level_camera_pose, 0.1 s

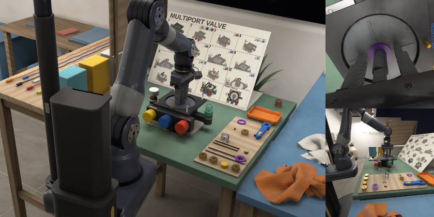R 105 765 1492, 0 100 0, -55 0 -84, 47. Base. Camera 870, 2 48 88, 100 -4 0
R526691623500600500445500416047 B500500500

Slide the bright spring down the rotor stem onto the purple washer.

R526690623500600500445500416052
